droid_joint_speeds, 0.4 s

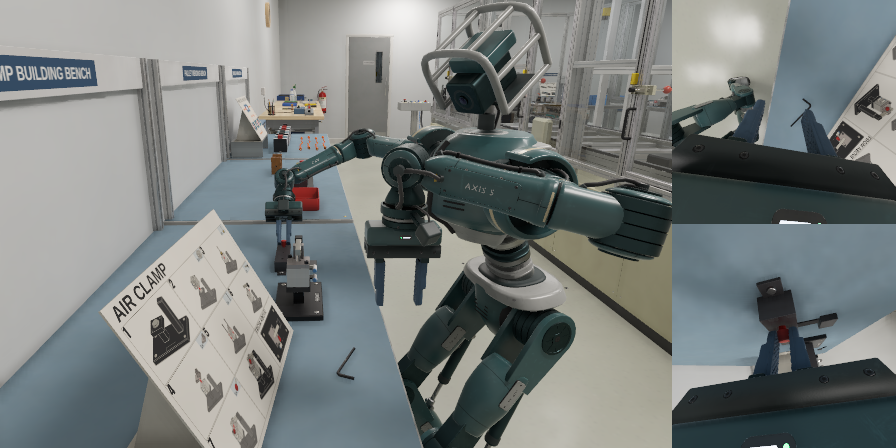R joints 97 75 -116 90 -40 58 94, 458 -325 49, 14 70 -70, -98 20 0, 15. L joints 118 76 -104 114 101 -99 -64, 382 358 180, 1 0 -100, 98 -21 1, 50. Torso joints 337. Base. Camera 661 1001 517, -25 -92 -30, -97 26 0

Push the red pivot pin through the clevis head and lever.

[0.07, 0.03, 0.03, 0.03, -0.04, 0.06, 0.08, 1.00, 0.00, 0.00, 0.00, 0.00, 0.00, 0.00, 0.00, 0.55, 0.000, 0.000, 0.000, 0.000]
